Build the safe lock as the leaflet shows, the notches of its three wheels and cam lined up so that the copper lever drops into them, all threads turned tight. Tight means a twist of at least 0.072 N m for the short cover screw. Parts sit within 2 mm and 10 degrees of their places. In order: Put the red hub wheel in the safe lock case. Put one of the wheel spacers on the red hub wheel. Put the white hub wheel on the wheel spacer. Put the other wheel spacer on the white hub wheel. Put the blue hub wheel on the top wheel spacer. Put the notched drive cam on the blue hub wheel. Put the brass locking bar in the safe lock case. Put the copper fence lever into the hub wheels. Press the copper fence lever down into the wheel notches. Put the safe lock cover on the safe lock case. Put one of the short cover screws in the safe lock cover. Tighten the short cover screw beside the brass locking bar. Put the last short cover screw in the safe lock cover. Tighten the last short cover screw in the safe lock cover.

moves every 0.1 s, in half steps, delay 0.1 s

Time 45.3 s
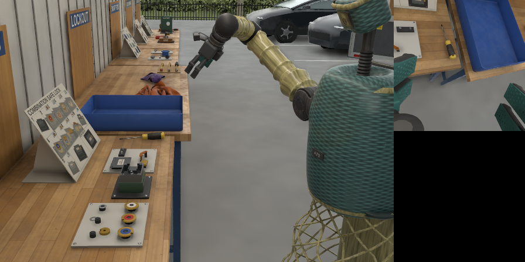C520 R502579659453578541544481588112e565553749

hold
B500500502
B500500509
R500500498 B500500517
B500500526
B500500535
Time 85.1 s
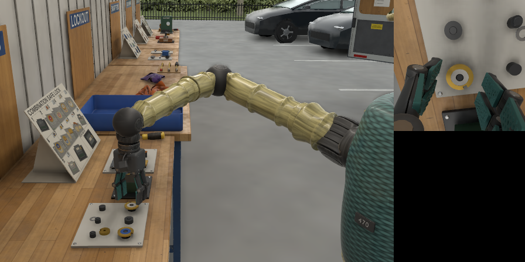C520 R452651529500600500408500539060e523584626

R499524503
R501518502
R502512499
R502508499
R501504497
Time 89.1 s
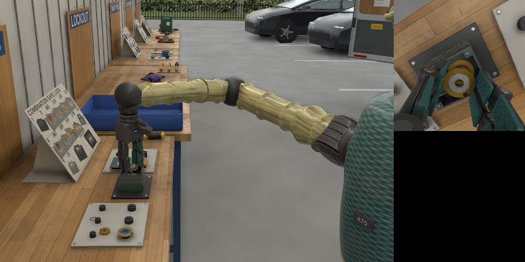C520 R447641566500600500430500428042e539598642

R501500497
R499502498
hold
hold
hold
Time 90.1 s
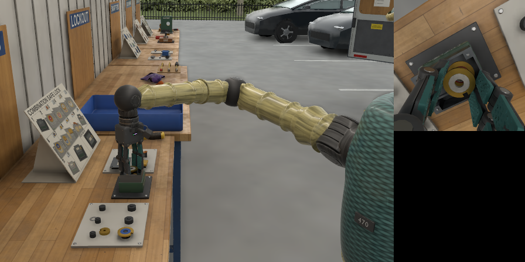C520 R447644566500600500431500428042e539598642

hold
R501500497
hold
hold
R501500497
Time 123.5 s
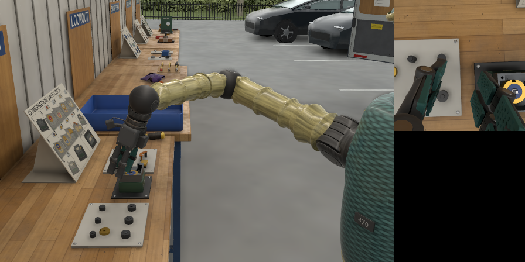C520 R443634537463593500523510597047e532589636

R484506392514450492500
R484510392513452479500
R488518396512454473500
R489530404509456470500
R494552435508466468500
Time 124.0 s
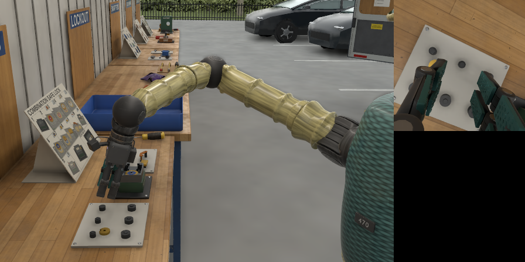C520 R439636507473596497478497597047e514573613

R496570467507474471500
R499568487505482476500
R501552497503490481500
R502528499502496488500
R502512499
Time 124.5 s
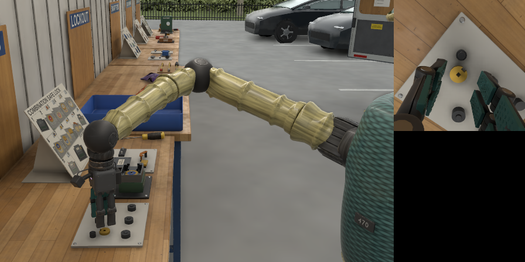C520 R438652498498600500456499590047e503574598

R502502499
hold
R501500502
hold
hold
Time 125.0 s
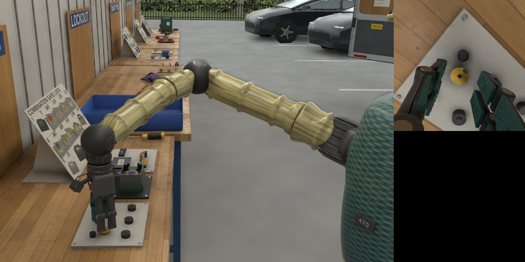C520 R438654498500600500455500590047e502575597

R502498499
R502504499500500500491
R502516499
R500524500500498500488
R499522498
R499516498
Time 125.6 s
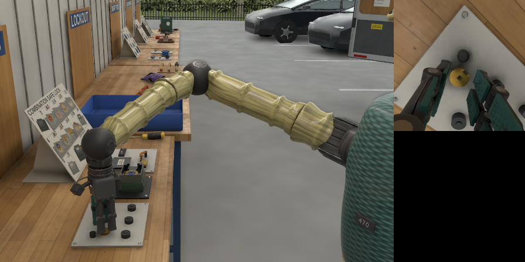C520 R438657498500600500455500589035e502576597

R501510497
R501506497
hold
hold
R502498499500500500488
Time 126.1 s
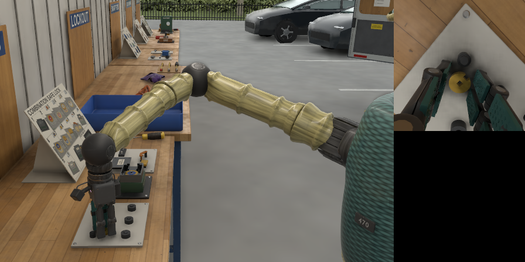C520 R438660498500600500455500589035e502577597

hold
hold
hold
hold
R500500500500500500493
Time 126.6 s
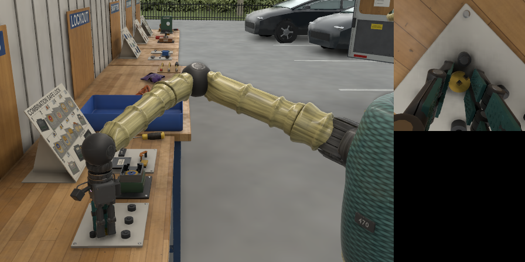C520 R438660498500600500455500589028e502577597

R500500500500500500504
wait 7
R500502500
hold
hold
R500490500
R503480501
R508476509
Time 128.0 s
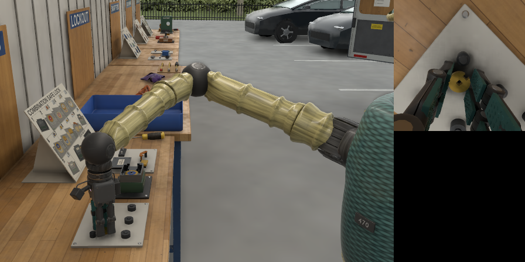C520 R437659498500600500455500589028e502577597

R513482516
R513498514
R508516508
R503520501
R500514500
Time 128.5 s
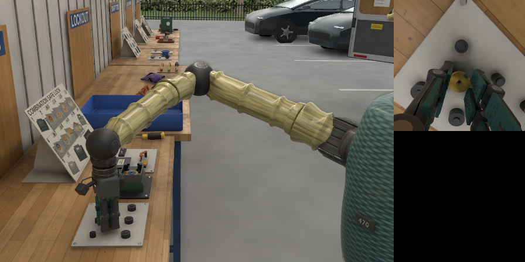C520 R440658501500600500455500589028e504578601

R502506499
R503502501
hold
hold
R499500498
hold
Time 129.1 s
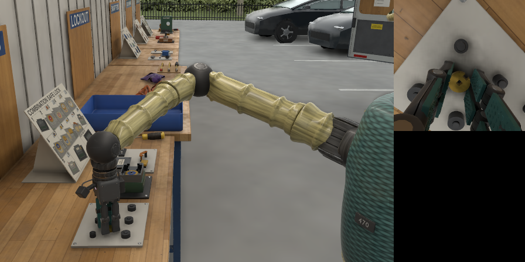C520 R440660501500600500455500589028e504578601

R501500497500500500510
R501500497500500500508
hold
hold
hold
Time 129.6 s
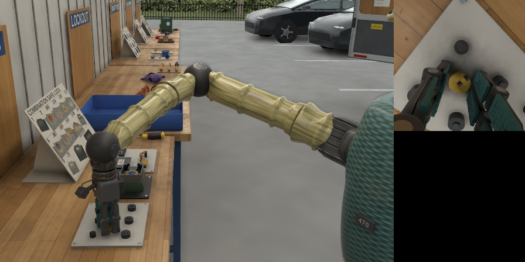C520 R440660501500600500455500589036e503578600

hold
R502478499
R502460499500506500507e507480501
R500460500501526502500
R500474500501546502508
R499492498500546500500
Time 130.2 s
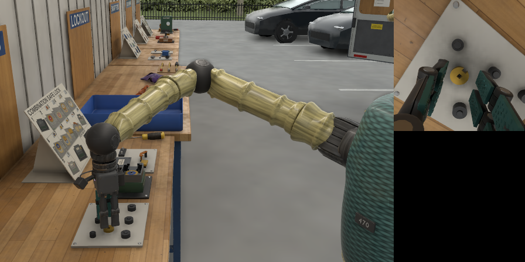C520 R440653501499600500467500594045e504575601

R499506498500538500500
R501508497500522500500
R504504498
R502502499
hold
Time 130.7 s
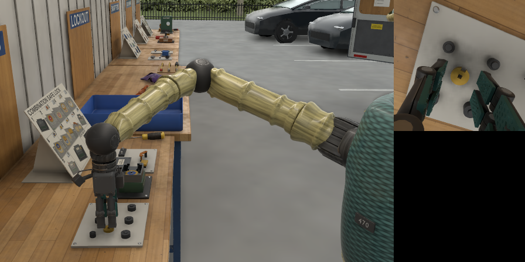C520 R440654501500600500490500599046e505575600

hold
hold
hold
hold
R502512499502502499493
R502522499502502499490
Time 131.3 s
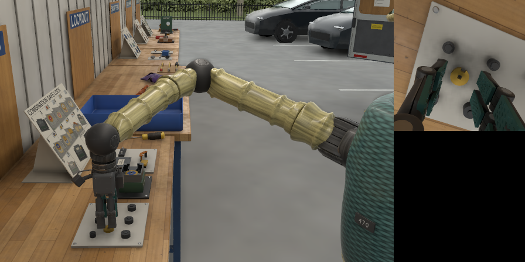C520 R440654501500600500490500599046e504575600

R500522500500500500500
R500518500
R502512499
R502508499
hold
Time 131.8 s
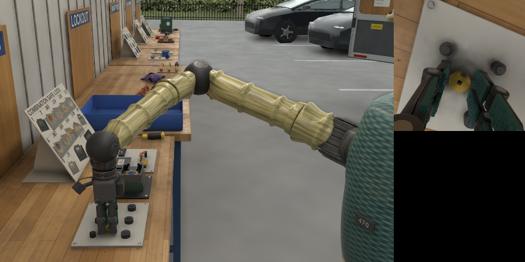C520 R440659501500600500490500600036e504577600

hold
R502500499500500500487
hold
hold
hold
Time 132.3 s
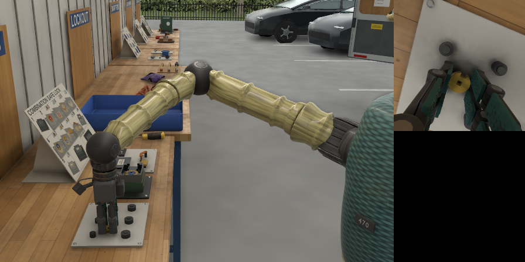C520 R440660501500600500490500600028e504577600

hold
R500498500500500500493
R500498500500500500504
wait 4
R502476499
R502450499
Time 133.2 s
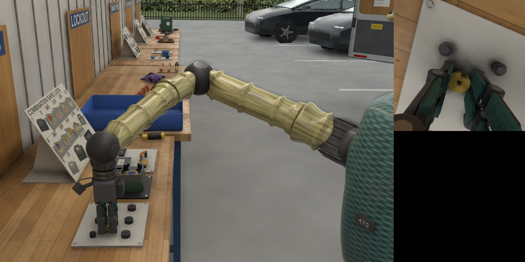C520 R440660501500600500490500600028e504577600

R502428499
R501418502e512468503
R503420523
R507428547500498500500
R510456574500496500500
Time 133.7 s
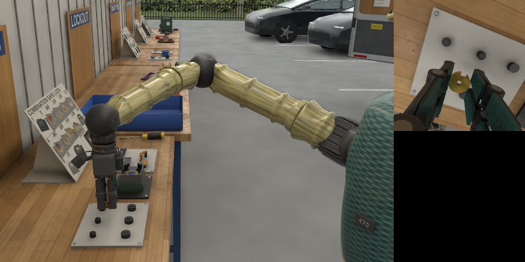C520 R440640505500600500490500600027e507571603

R512482593502496499500
R511496602501494497500
R513496601502494499500
R514498603502496499500
R514498603502496499500
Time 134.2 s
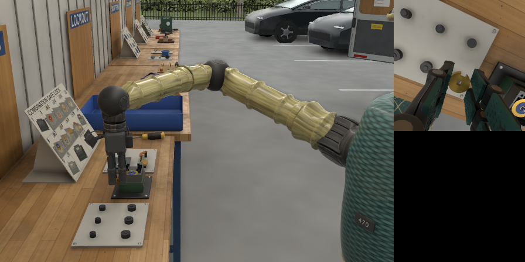C520 R443635531500600500485500599027e519578621

R515498605502494499500
R514498603
R512504599502496499500
R511510591502494499500
R509524561
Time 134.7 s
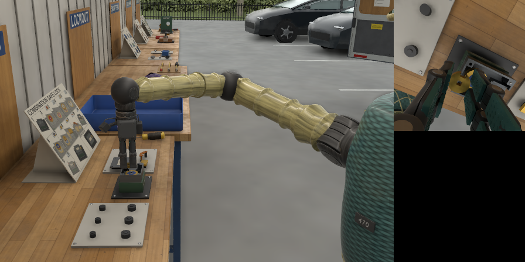C520 R447636559500600500481500598027e534592638

R505532533502498499500
R502524510
R502508499
R502498495
hold
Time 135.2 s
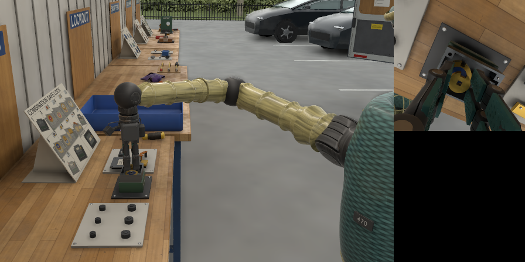C520 R447641566501600500479500598027e539598642

hold
R502498495
hold
R501500497
R501502497
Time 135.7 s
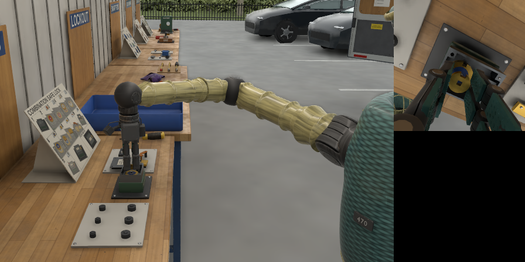C520 R447641565500600500479500598027e539597642

hold
hold
hold
R498508505498498501500
R497514503
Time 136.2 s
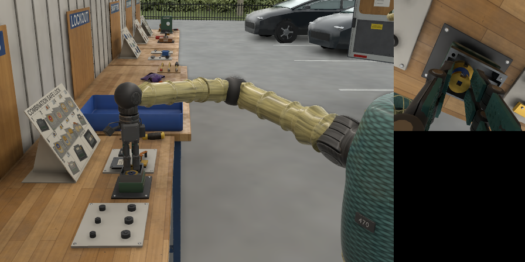C520 R447641565500600500479500598028e539597642

R500512500500498500500
R501506497
R501502497
hold
hold
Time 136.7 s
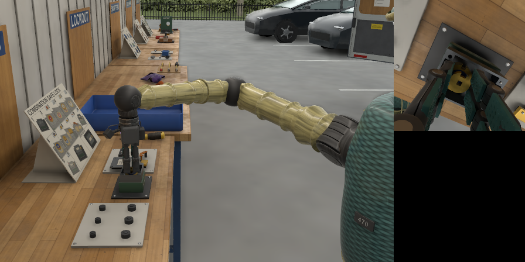C520 R447644566500600500478500598028e539598642

R501502497
hold
hold
hold
hold
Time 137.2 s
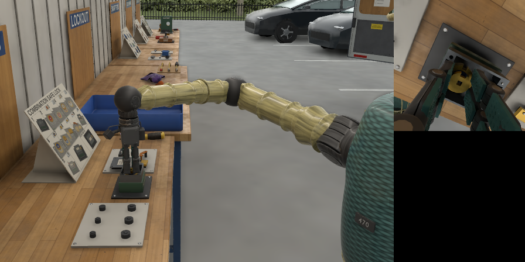C520 R447644566500600500478500598028e539598642

R503498501
R503496501501502502500
hold
R502498499
hold
hold
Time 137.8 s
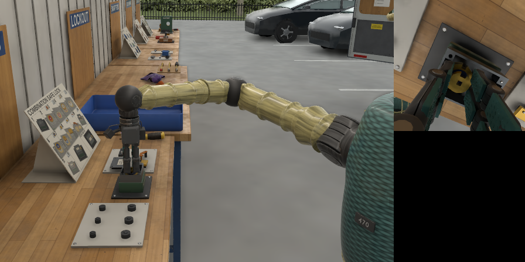C520 R447644566500600500479500598028e539599643

R500498496
R501498493500502500500
hold
R501498497
hold
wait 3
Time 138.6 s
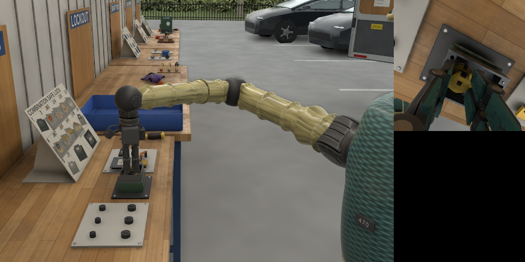C520 R447644565500600500480500598028e539598642

hold
R502496499
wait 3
R500500500
R500502500500498500500
hold
hold
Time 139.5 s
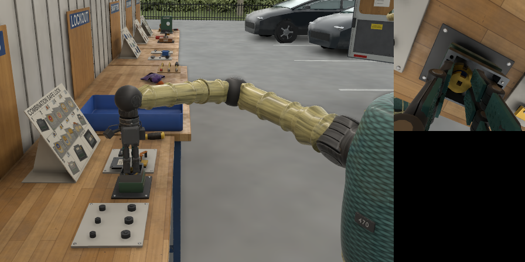C520 R447644565500600500479500598028e539598642

R502498499
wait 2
R502498499502500499510
R502498499502500499505
R501498497500500500500
hold
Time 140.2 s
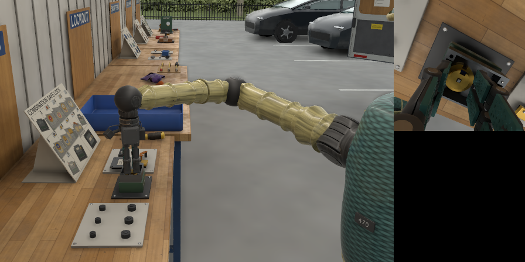C520 R447644566500600500479500598036e539598642

hold
R500500500
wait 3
R501472502
R500448509501504502515
R492438538504512509500
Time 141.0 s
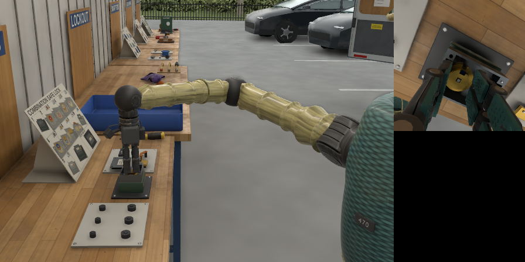C520 R447642566500600500479500598033e539598642

R487446571507520517533
R482458595507526521500
R480474605508530523521
R480480609508532523500
R479478607506532524524
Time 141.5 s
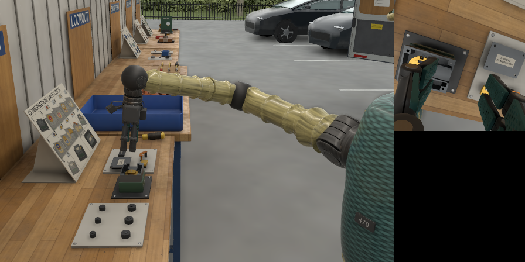C520 R443629586486599506499494600077e547605648

R481476606505530526500
R483476603505530526517
R487478586506526524500
R488482564503518518503
R495486533503510512500
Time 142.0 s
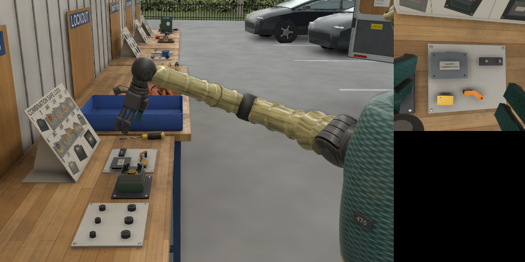C520 R437624615468593515528494596111e556617652

R501490508503506507500
R505494491503502503500
hold
hold
hold
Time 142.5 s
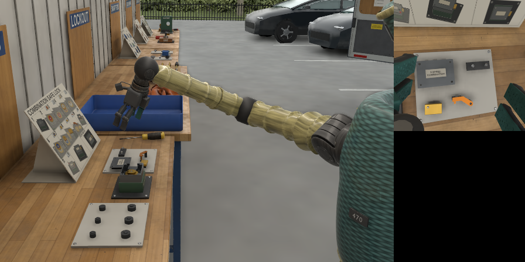C520 R436623621463591517533495594112e557619653

R502496490
hold
R499500494
R499502494
R500502496
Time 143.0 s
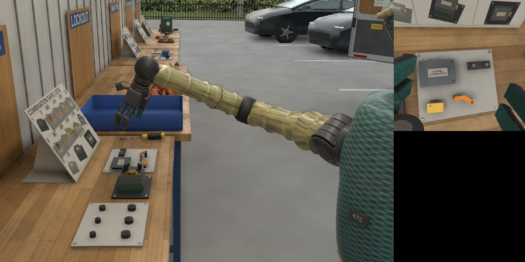C520 R436622619463591518533495594112e557619653

hold
hold
hold
R515514489498494490486
R534526479496486480465
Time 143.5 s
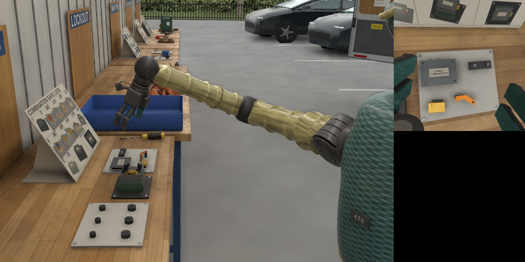C520 R436622619463591518533495594112e557619653

R546536471495480474500
R551546467494478470460
R549556468491478469500
R541564474489480470496
R527570482490484476500e511506504
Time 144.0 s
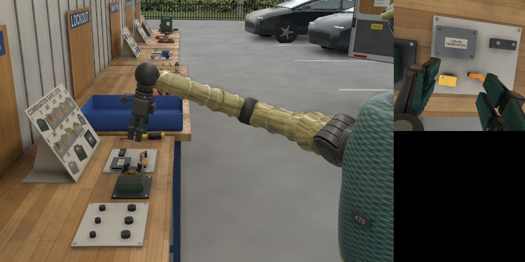C520 R448633611483598509515494599063e559621653

R517570488491490480500
R509558496492494486500
R504544498494496492500
R502528499498498494500
R501510497
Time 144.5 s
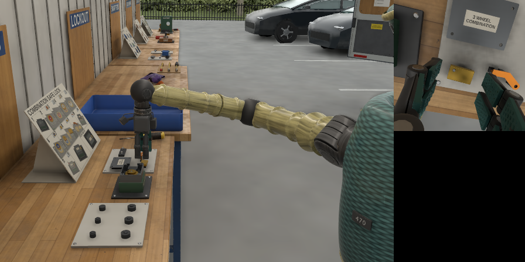C520 R452648609498600501505499600060e560622654

R501502497
hold
hold
hold
hold
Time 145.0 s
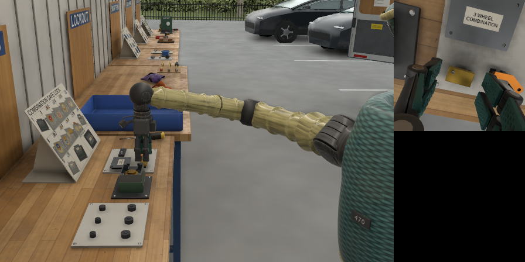C520 R452651609500600500504500600060e560622654

hold
R503498497
R504498498
hold
hold
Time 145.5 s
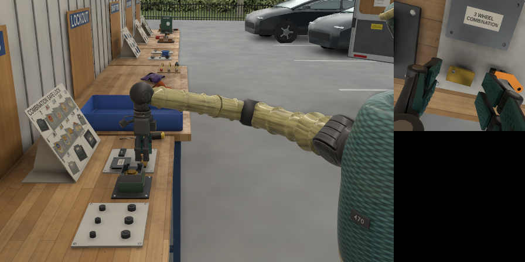C520 R452651609500600500504500600060e560622654

hold
R499514498500500500493
R500524500500500500490
R500526500
R500522500
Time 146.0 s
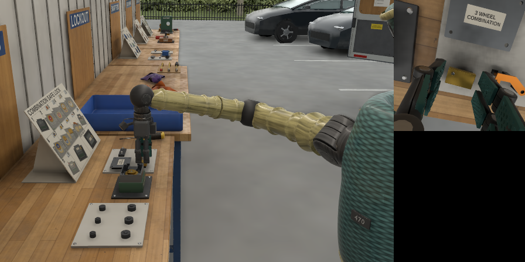C520 R452654609500600500504500600050e561622654

R500516500
R502510499
hold
R501502497
R501500497500500500486
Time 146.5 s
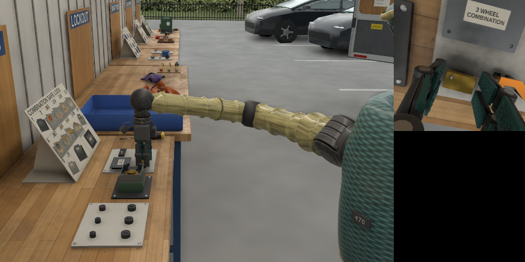C520 R452657610500600500504500600050e561623654

R501500497
hold
hold
hold
R501500497500500500492
hold
